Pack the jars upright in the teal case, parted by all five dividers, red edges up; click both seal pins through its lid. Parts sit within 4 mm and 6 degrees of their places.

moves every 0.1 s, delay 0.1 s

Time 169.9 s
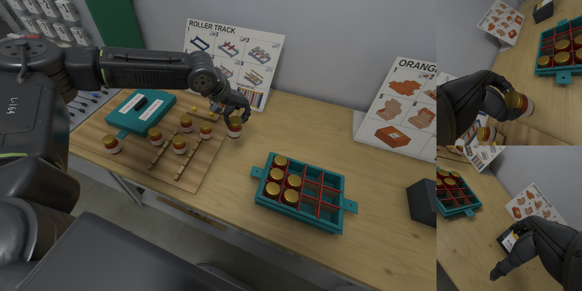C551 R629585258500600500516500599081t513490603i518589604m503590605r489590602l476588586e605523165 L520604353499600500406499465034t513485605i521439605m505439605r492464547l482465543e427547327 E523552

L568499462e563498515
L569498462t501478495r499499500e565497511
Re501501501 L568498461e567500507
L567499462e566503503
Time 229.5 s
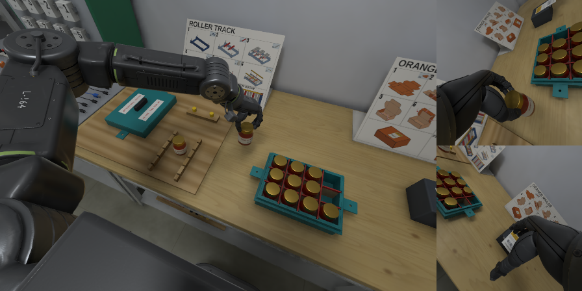C551 R629585258500600500516500599081t513490603i518589604m503590605r489590602l476588586e605523166 L528605347499600501407500464034t513485604i520439605m506438605r492464548l482465543e433544330 E523552

L564499452
L564498453
L563499453
L563499453e569503497
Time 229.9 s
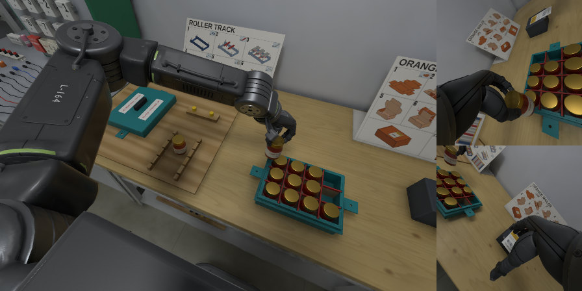C551 R629584257500600500516500599081t513490603i518589604m503590605r489590602l476588586e605523165 L547604332499600501407500464034t513485604i520439605m506438605r492464547l482465543e452543333 E523552

L563499453e572501491
L563499453
L561500454500500500500
L555506458
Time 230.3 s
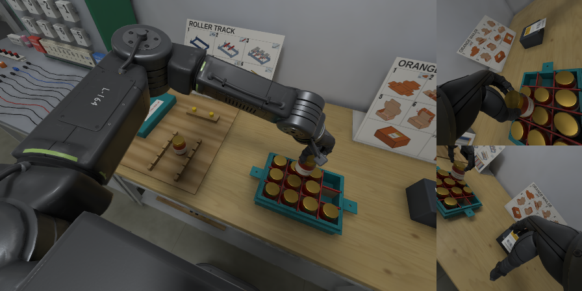C551 R629585258500600500516500599081t513490603i518589604m503590605r489590602l476588586e605523165 L566605318499600501407500464034t513485604i520439605m506438605r492464547l482465543e474545331 E523552

L546513464
L531518475
L518520486e521513490
L507515494e510509495
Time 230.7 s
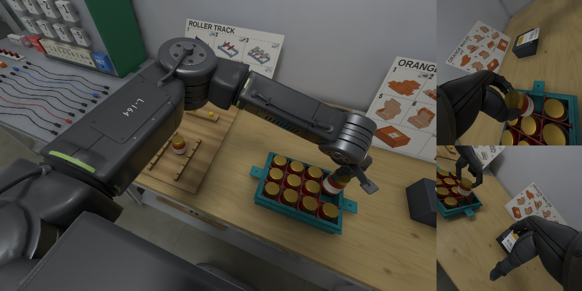C551 R629585258500600500516500599081t513490603i518589604m503590605r489590602l476588586e605523166 L582608307499600500407499464034t513485604i520439605m506438605r492464547l482465543e490548325 E523552

Le505505497
hold
hold
hold
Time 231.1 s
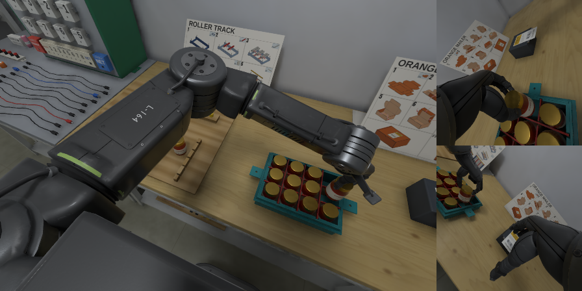C551 R629585258500600500516500599081t513490603i518589604m503590605r489590602l476588586e605523166 L584612305499600500407499464034t513485604i520439605m506438605r492464547l482465543e493550323 E523552

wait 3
L498498500
hold
hold
L498504500
L498509500
L499513500
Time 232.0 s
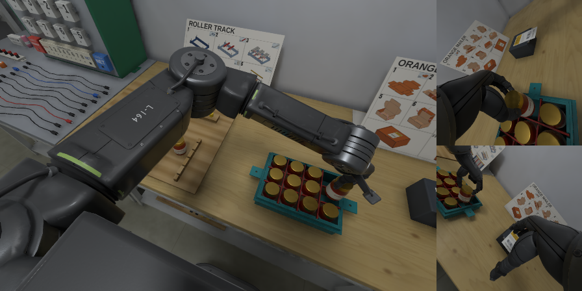C551 R629585258500600500516500599081t513490603i518589604m503590605r489590602l476588586e605523166 L584612305499600500407500464034t513485604i521439605m506438605r492464547l482465543e493550323 E523552

L499515500
L499517499
L498519499
L498522499
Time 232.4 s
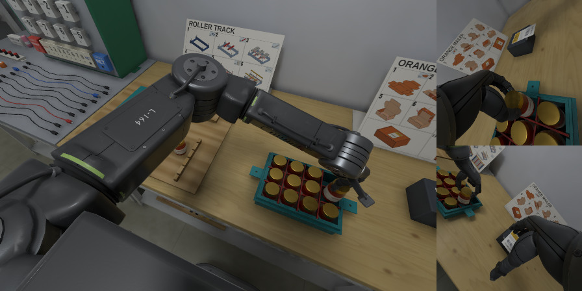C551 R629585258500600500516500599081t513490603i518589604m503590605r489590602l476588586e605523166 L584617305499600500407499464034t513485604i520439605m506438605r492464547l482465543e493553323 E523552

L498524500
L499523500e501521497
L499520500e500522497
L499516499e500519497
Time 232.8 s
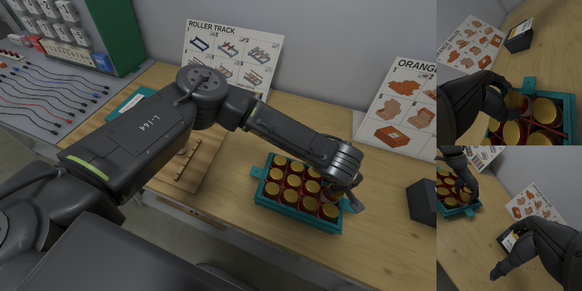C551 R629585258500600500516500599081t513490603i518589604m503590605r489590602l476588586e605523166 L584624305499600500407499464034t513485604i520439605m506438605r492464547l482465543e494558322 E523552

L498512499
hold
hold
hold
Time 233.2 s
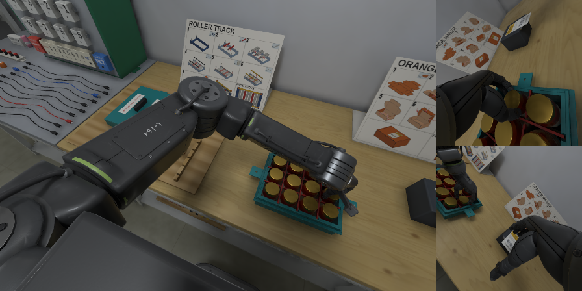C551 R629585258500600500516500599081t513490603i518589604m503590605r489590602l476588586e605523166 L584628305499600500407499464034t513485604i520439605m506438605r492464547l482465543e493563322 E523552

hold
L499500499500501501500t501484497i499508499m499507498
Lt500495499i500503499m500503499
Lt500501500i500499500m500499500
L499497500t500501500
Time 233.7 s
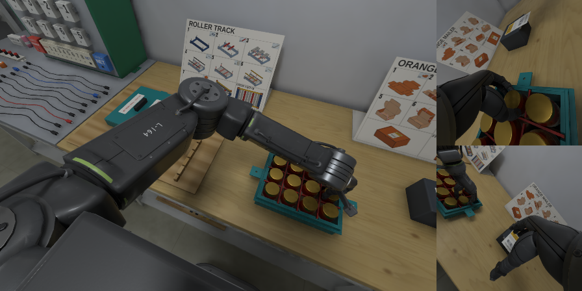C551 R629585258500600500516500599081t513490603i518589604m503590605r489590602l476588586e605523166 L584629305499600500407499464034t513485604i521439605m505438605r492464547l482465543e494563322 E523552

L499487500t500501500i500498500m500498500
L497475501t500501500i500497500m500497500
L487462505t500505500i500493500m500494500r500501501l500500501
L473457510t500510500i500489500m500489500r500501504l501502502
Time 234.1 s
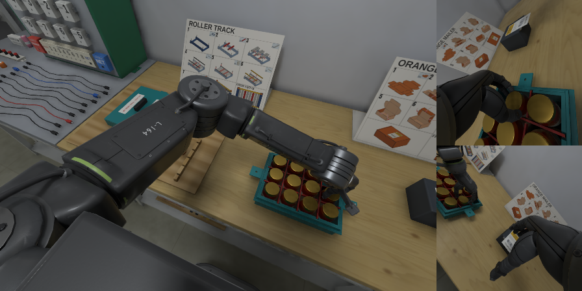C551 R629585258500600500516500599081t513490603i518589604m503590605r489590602l476588586e605523166 L584626305498600500406499465039t513487604i521436605m506436605r492464547l482465543e493562322 E523552

L455466518i499490500r500501503l500502504e455475522
L440479524t500505500l500501503e443480523
L430490528500500500500r500502503l500500502
L426496529r500502503l500500501
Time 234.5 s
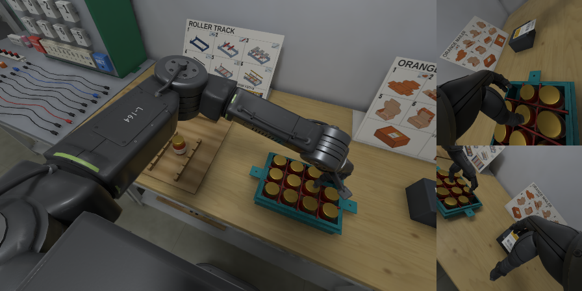C551 R629585258500600500516500599081t513490603i518589604m503590605r489590602l476588586e605523166 L574615310499600501406499465058t513496604i520425605m506426605r492465551l482467546e482555328 E523552

L424499530500500500500l500500501
L424500530r500500502l500500501e420493506
L424500530r500499502l501500503e421491500
L424500530e420490494
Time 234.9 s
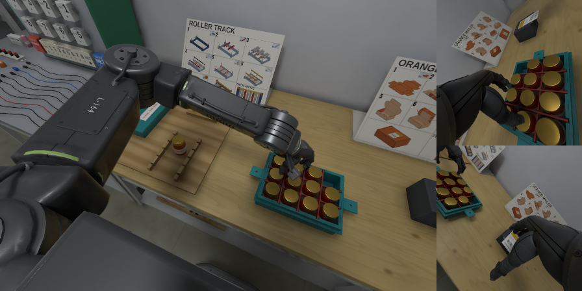C551 R629585258500600500516500599081t513490603i518589604m503590605r489590602l476588586e605523165 L552614320500600501406500465059t512496604i520425605m506425605r492467554l482467547e460553333 E523552

L424500530499500500500e422493488
Re501499501 L424500530e423492481
L424500530e427492475
L423501530
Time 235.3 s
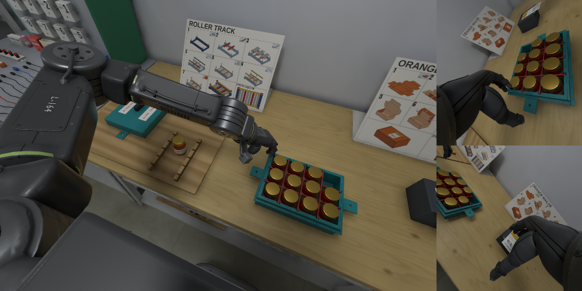C551 R629585258500600500516500599081t513490603i518589604m503590605r489590602l476588586e605523166 L530615329500600501406500465059t512496604i520425605m506425605r492466555l482467550e436550331 E523552

L424500530
L424500530
L425500530
L424500531
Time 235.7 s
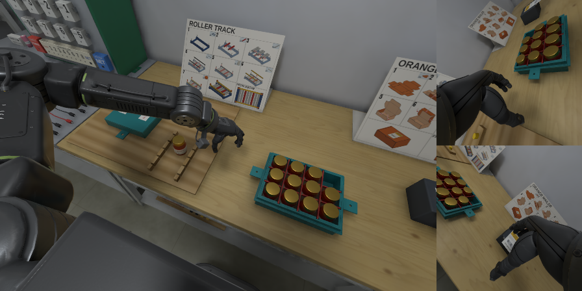C551 R629585258500600500516500599081t513490603i518589604m503590605r489590602l476588586e605523166 L507615339500600500406500465059t512496604i520425605m506425605r492466555l482467550e415549321 E523552

L425500531
L426501530
L433506527
L442512523
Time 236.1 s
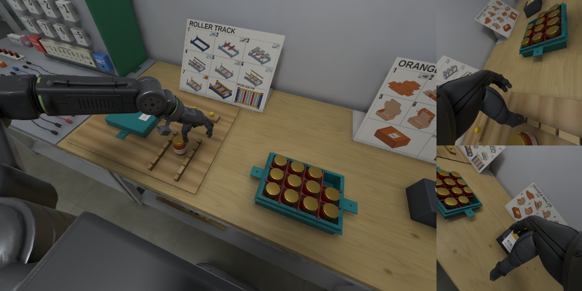C551 R629585258500600500516500599081t513490603i518589604m503590605r489590602l476588586e606523166 L485615349500600500406500465059t512496604i520425605m506425605r492466555l482467550e400550309 E523552

L459518516
L475520509
L488516504
hold
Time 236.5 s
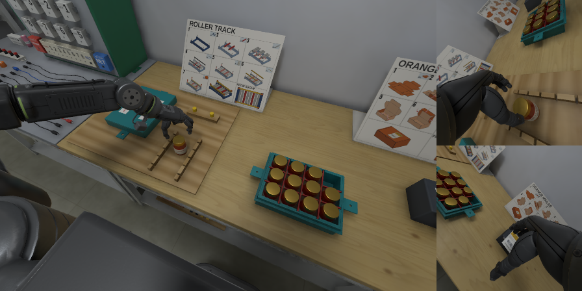C551 R629585258500600500516500599081t513490603i518589604m503590605r489590602l476588586e606523166 L471619355500600500406500465059t512496604i520425605m506425605r492466555l482467550e395552303 E523552

hold
hold
hold
L500499499
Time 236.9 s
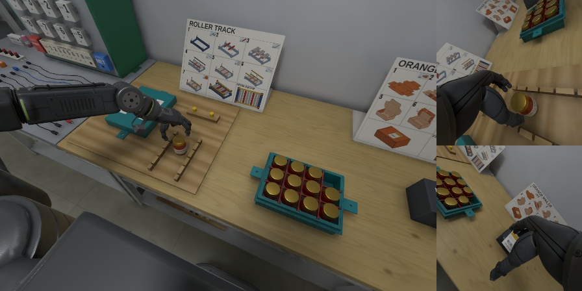C551 R629585258500600500516500599081t513490603i518589604m503590605r489590602l476588586e606523166 L469622356500600500406500465059t513496604i520425605m506425605r492466555l482467550e395552303 E523552

hold
L500501499t500495500i500505500m500505500
L501506498
L501510498500499499500t500495500i500505500m500505500
L500514498t500495500i500505500m500505500e503499506
L500514499t500496500i500505500m500505500
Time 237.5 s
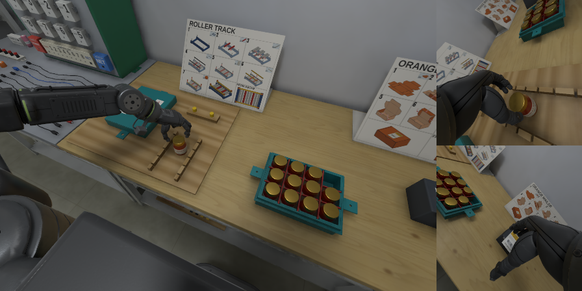C551 R629585258500600500516500599081t513490603i518589604m503590605r489590602l476588586e606523166 L470624356500600500407500464049t513492604i520430605m506430605r492466555l482467550e395553304 E523552

L500512499500500500500t500496500i500505500m500505500
L500508499t500496500i500505500m500505500
Lt500496500i500505500m500504500
Lt500496500i500505500m500502500
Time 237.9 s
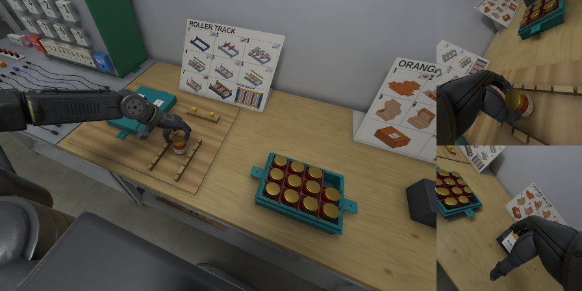C551 R629585258500600500516500599081t513490603i518589604m503590605r489590602l476588586e606523166 L470627355500600500407500464039t513487605i520436605m506436605r492466555l482467550e396552305 E523552

Lt500501500i500501500m500500501
L499500499t501492499i500503499m500503499
Lt501484497i499507499m500507498r500500498l500500498
Lt502478495i499510498m499510497
Lr500500497
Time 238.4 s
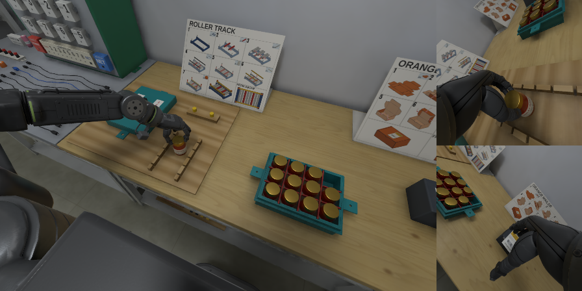C551 R629585258500600500516500599081t513490603i518589604m503590605r489590602l476588586e606523166 L470628355500600500407500464035t513485604i520438605m506438605r492466554l482467549e397552305 E523552

L500494499t502479495i499512498m500511497l501500498
L500482499r500500498
L500466500r500500498l500500498
L500449499r500500498l500500498
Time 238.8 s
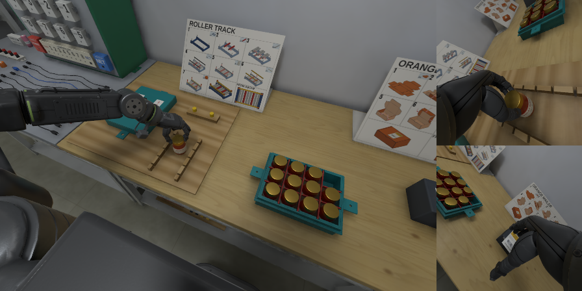C551 R629585258500600500516500599081t513490603i518589604m503590605r489590602l476588586e606523166 L470625355500600500407500464034t513485604i520439606m506438605r492466552l483467547e396552305 E523552

L509442496
L526444491m499510497r500500498l500500498
L545457486
L560474481
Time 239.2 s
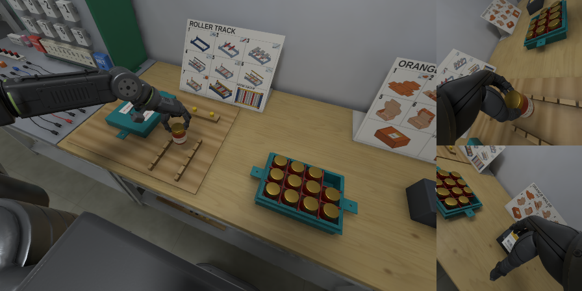C551 R629585258500600500516500599081t513490603i518589604m503590605r489590602l476588586e606523166 L474609354500600500407500464033t513485604i520439606m505438605r492467550l482467545e394550302 E523552

L569487478r500499499l500499499e534487537
L573495476e542486541
L575498476e547486542
L575499475e553487541
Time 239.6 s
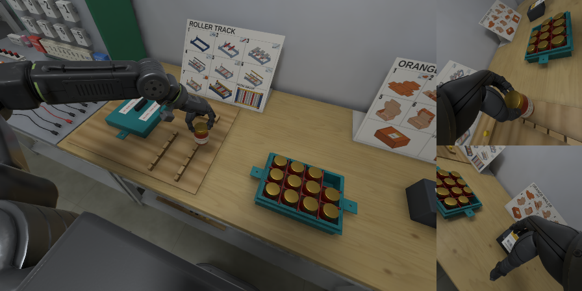C551 R629585258500600500516500599081t513490603i518589604m503590605r489590602l476588586e606523166 L494605348499600500407499464033t513485604i520439606m505439605r492466548l482466544e403547312 E523552

L575499475r499499499l500499499e561491540
L576499475e566493537
L576499475e570495533
L576499475e572496528
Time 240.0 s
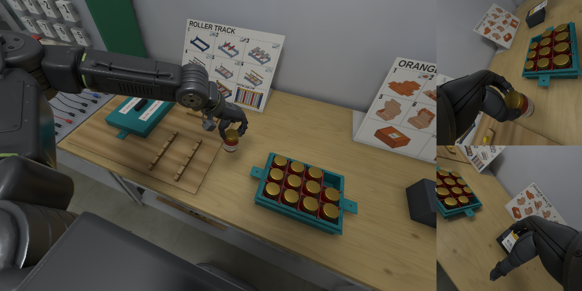C551 R629585258500600500516500599081t513490603i518589604m503590605r489590602l476588586e605523166 L517605341499600500407499464033t513485604i520439606m505439605r491465548l482465543e420543324 E523552

L575499475e575498522
L575499476e575501517
L575499476e578501511
L575498476
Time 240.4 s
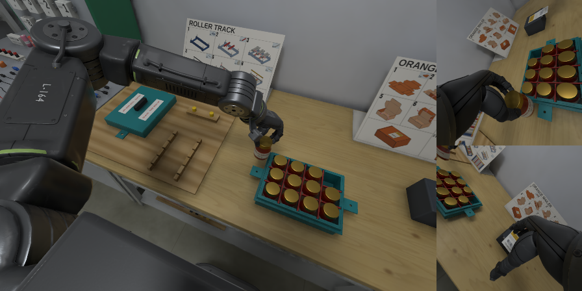C551 R629585258500600500516500599081t513490603i518589604m503590605r489590602l476588586e605523165 L539604333499600500407499464033t513485604i520439606m505439605r491465547l482465543e442542331 E523552

L575499476
L575499476
L575499476e576505488
L574499476
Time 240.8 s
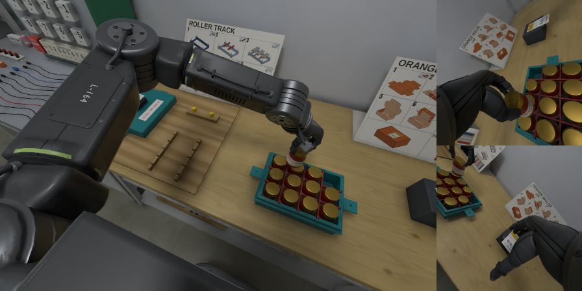C551 R629585258500600500516500599081t513490603i518589604m503590605r489590602l476588586e605523165 L562605326499600500407499464033t513485604i520439606m505439605r491465547l482465543e465543332 E523552

L570502477
L562509480
L547515485
L530520491e531524486
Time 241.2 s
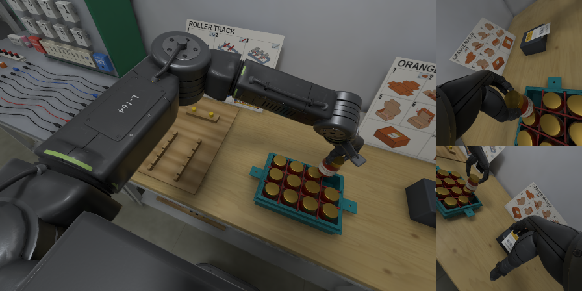C551 R629585258500600500516500599081t513490603i518589604m503590605r489590602l476588586e605523166 L583606319499600500407499464033t513485604i520439606m505439605r491465547l482465543e487545326 E523552

Re501504500 L515518496e516524492
hold
hold
Lt502478495i498511497m500509498r500499499
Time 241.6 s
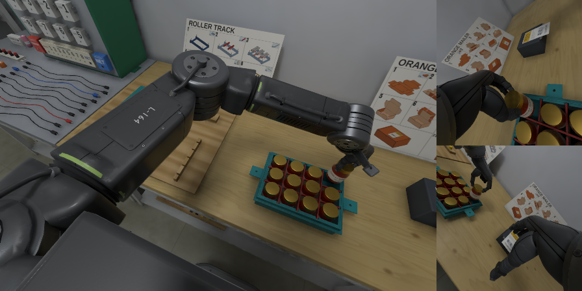C551 R629585258500600500516500599081t513490603i518589604m503590605r489590602l476588586e605523165 L589611317500600500407500464033t513485604i520439606m505439605r491465547l482465543e494551323 E523552

L499500499
hold
hold
hold
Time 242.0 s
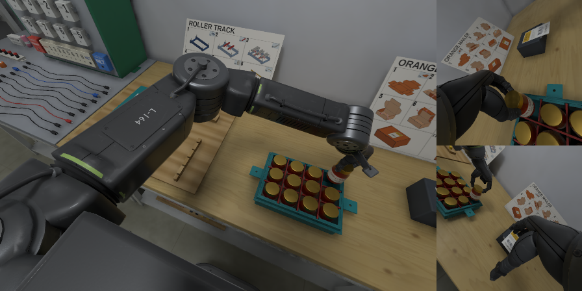C551 R629585258500600500516500599081t513490603i518589604m503590605r489590602l476588586e605523165 L589611317500600500407500464034t513484604i519438605m505438605r491464547l482465543e494552323 E523552

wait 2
L499504499
L499509500500500501500e502513498
L499514499e503519497
L499516499e502522497
L499518499e500523497
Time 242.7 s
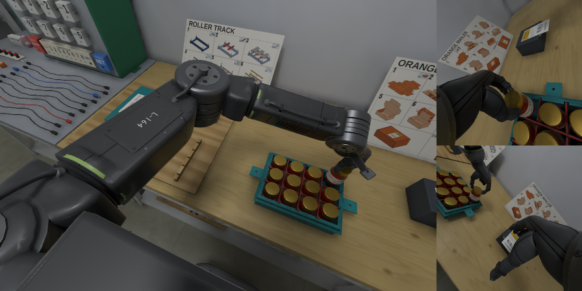C551 R629585258500600500516500599081t513490603i518589604m503590605r489590602l476588586e605523165 L589615317499600500407499464034t513484604i519438605m505438605r491464547l482465543e494555322 E523552

L499520500e500528496
L499522500e499531495
L498524499e498532494
L498523499e499530493
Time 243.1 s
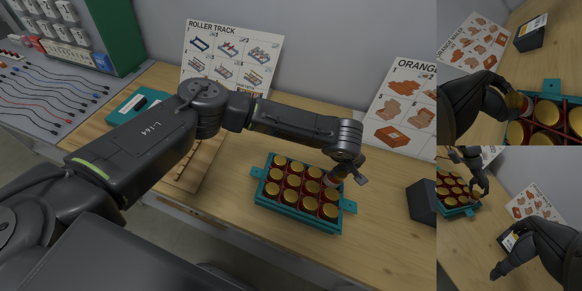C551 R629585258500600500516500599081t513490603i518589604m503590605r489590602l476588586e605523166 L590621317499600500407499464034t513484604i519438605m505438605r491464547l482465543e494563321 E523552

L498520499e499526493
L498516499e500521494
L499512499e500517494
hold
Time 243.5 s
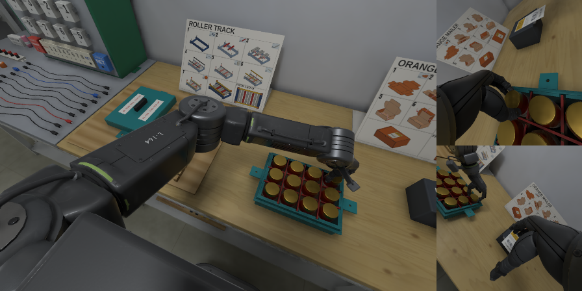C551 R629585258500600500516500599081t513490603i518589604m503590605r489590602l476588586e605523165 L589627317499600500407499464034t513484604i519438605m505438605r491464547l482465543e494571320 E523552

hold
Lt501479494
hold
hold
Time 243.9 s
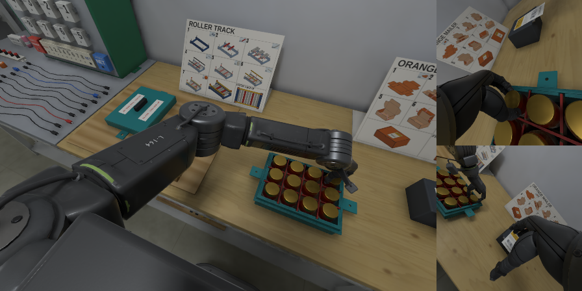C551 R629585258500600500516500599081t513490603i518589604m503590605r489590602l476588586e605523166 L590629317499600500407499464033t513484604i519438605m505438605r491464547l482465543e494574319 E523552

hold
Lt501484497i499509498m500507498
L499500500500499500500t500494499i500503499m500503499
Lt500501500i500499500m500499500
L499498500t500501500i500498500
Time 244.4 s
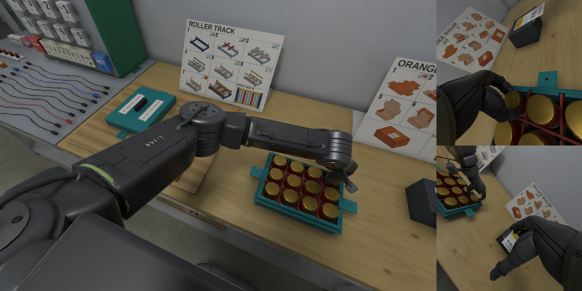C551 R629585258500600500516500599081t513490603i518589604m503590605r489590602l476588586e605523166 L590629317499600500407499464034t512485604i519438605m505438605r491464547l482465543e494574319 E523552

L498487500t500501500i500498500m500498500
L497475501500499500500t500501500i500497500m500497500
L488462507500495500500t500505500i500495500m500494500r500501501l500500501
L477457515500490500500i500494500m500494500
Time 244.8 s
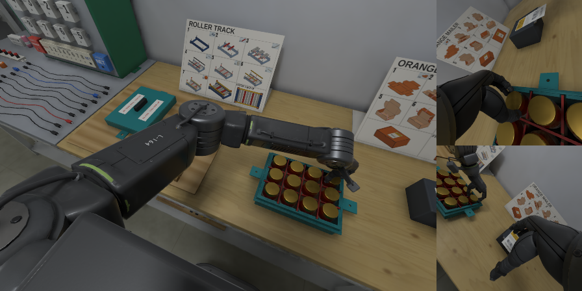C551 R629585258500600500516500599081t513490603i518589604m503590605r489590602l476588586e605523166 L589626317499600500407499463039t512487604i520436605m505436605r491464547l482465543e493573319 E523552

L462465527500484500500t500503500i500496500r500500504l500502505
L449478536500479500500r500501503l500501503e458489521
L441490542500475500500r500501506l501502505e452493520
L437496545500473500500
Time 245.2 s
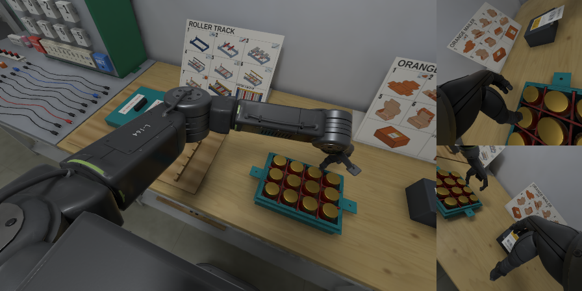C551 R629585258500600500516500599081t513490603i518589604m503590605r489590602l476588586e605523166 L581616324499600500413499451048t512491604i520431605m505430605r491465550l481466546e485568325 E523552

L435499546500473500500l501501503
L434499546500473500500r500500502e450493512
L434500545500472500500l500500501e452486510
L433500544500472501500e455476509
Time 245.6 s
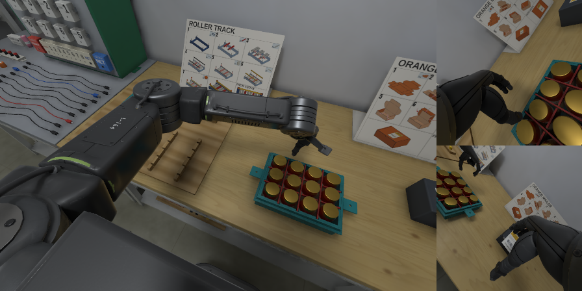C551 R629585258500600500516500599081t513490603i518589604m503590605r489590602l476588586e605523165 L563615338500600499429500429048t512491604i520431605m505430605r492466554l482467549e470567330 E523552

L434500543500472501500r500500501e457471507
L433500543500472501500e458473504
L433499542500472500500e462474502
L433499541500472500500e461478499
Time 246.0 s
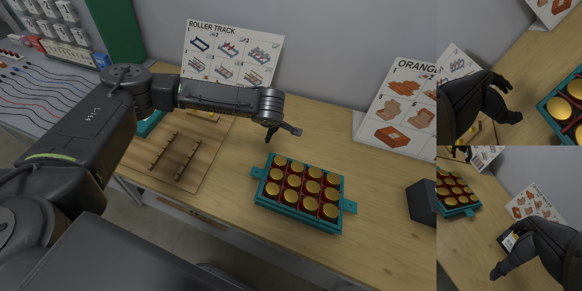C551 R629585258500600500516500599081t513490603i518589604m503590605r489590602l476588586e605523165 L543615351500600499453499412048t512491604i520431605m505430605r492466555l482467550e456560333 E523552

Re500501501 L432499540500473500500e464477498
L432499539500473501500e465480496
Re500501501 L432500538500473501500e469479495
L431499537500472501500e471483494
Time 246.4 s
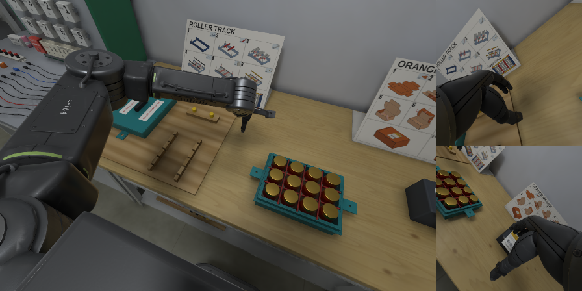C551 R629585258500600500516500599081t513490603i518589604m503590605r489590602l476588586e605523166 L524615364500600499480499402048t512491604i520431605m505430605r492466556l482467550e445553332 E523552

L431499536500472500500e472487493
L430499535501472500500e475488493
L430499534501472500500e476488492
L430500532500473501500e477493492
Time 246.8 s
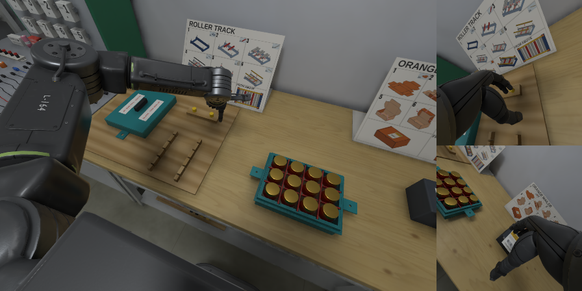C551 R629585258500600500516500599081t513490603i518589604m503590605r489590602l476588586e605523166 L503615376500600499509499400048t512491604i520431605m505430605r492466556l482467550e435548330 E523552

L429499530500473501500e478497492
L428499529500473501500e479501492
L427500527500472500500e479501491
L426500526501472500500e482501492
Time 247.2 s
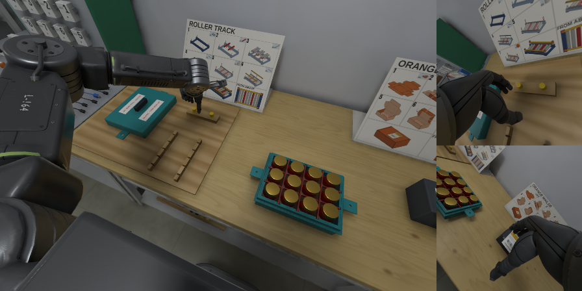C551 R629585258500600500516500599081t513490603i518589604m503590605r489590602l476588586e605523166 L482615386500600499537499407048t512491604i520431605m505430605r492466556l482467550e428547328 E523552

L427499524501472500500
L426499524501473501500
L426499523500473501500
L426500523500473501500
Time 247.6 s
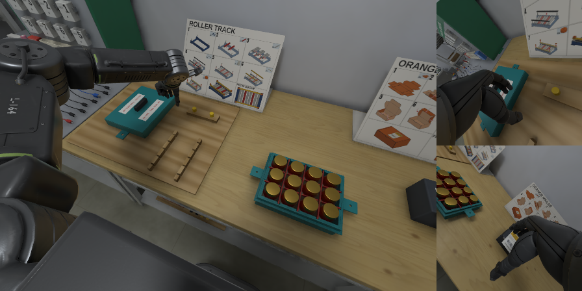C551 R629585258500600500516500599081t513490603i518589604m503590605r489590602l476588586e605523166 L460615395501600500562499422048t512491604i520431605m505430605r492466556l482467550e422547325 E523552

L426500523500472501500
L428502523501473500500e506508504
L436510520501476500500e513511508
L447520516501481501500
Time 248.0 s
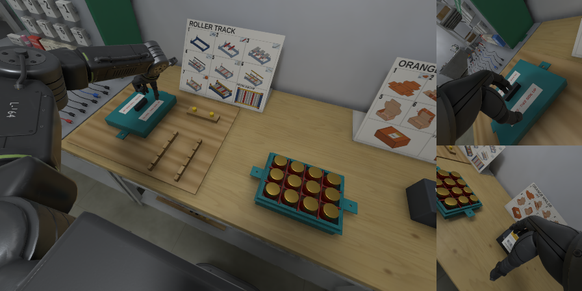C551 R629585258500600500516500599081t513490603i518589604m503590605r489590602l476588586e605523166 L438615403500600499582499443048t512491604i520431605m505430605r492466556l482467550e421550325 E523552

L465525511501487501500
L481524506
L492517502
L497510500
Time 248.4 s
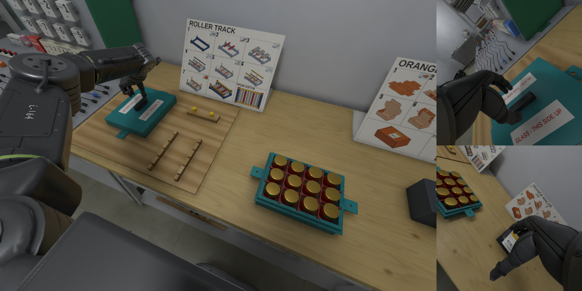C551 R629585258500600500516500599081t513490603i518589604m503590605r489590602l476588586e605523165 L425621407500600500591500458048t512491604i520431605m505430605r492466556l482467550e426554327 E523552

hold
L500501499500500500500
hold
hold
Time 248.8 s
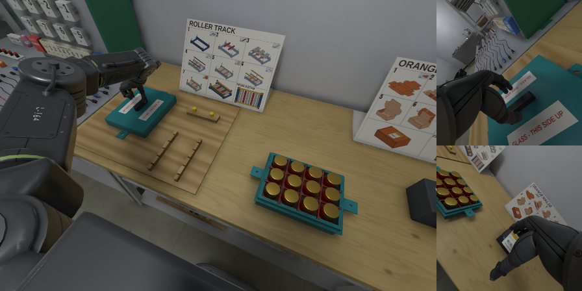C551 R629585258500600500516500599081t513490603i518589604m503590605r489590602l476588586e605523165 L424624407500600500591500459048t512491604i520431605m505430605r492466556l482467550e427556327 E523552

L501504499t501497500i500503500m500503500
L501509499t501495500i500505500m500505500
L501514499t500495500m500505500
L501516499t500495500i500505500m500505500
L500515499t500496500i500505500m500505500
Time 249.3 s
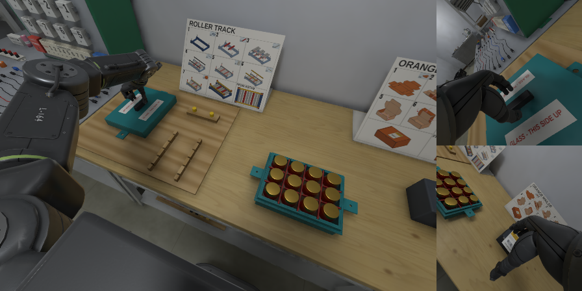C551 R629585258500600500516500599081t513490603i518589604m503590605r489590602l476588586e605523166 L424626407500600500591500459040t513487604i520435605m505434605r492466556l482467550e428557328 E523552

L500511499t500496500i500505500m500505500
L500507498t500496500i500505500m500505500
Lt500496500i500505500m500505500
L500501499t500496500i500505500m500505500
